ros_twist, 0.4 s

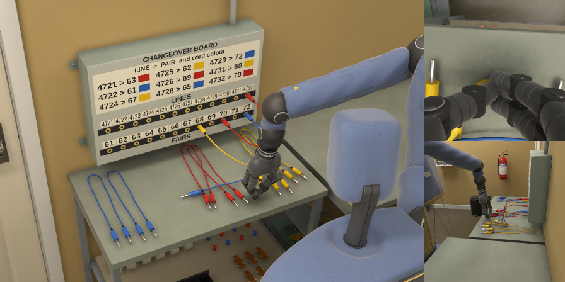R 698 -242 31, 14 0 -99, 3 100 0, 0, tips 0 -7 177, 15 4 177, -15 6 178. Base. Camera -484 616 1312, 69 -40 -60, -48 -88 3

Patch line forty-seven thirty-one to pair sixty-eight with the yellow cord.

twist: {linear: {x: 0.000, y: 0.000, z: -0.011}, angular: {x: 0.00, y: 0.00, z: 0.00}}
gripper: {position: 0.000}
thumb: {thumb_x: 0.000, thumb_y: -0.019, thumb_z: 0.008}
index: {index_x: 0.000, index_y: 0.014, index_z: 0.006}
middle: {middle_x: 0.000, middle_y: 0.018, middle_z: 0.004}
cmd_vel: {linear: {x: 0.000, y: 0.000}, angular: {z: 0.000}}
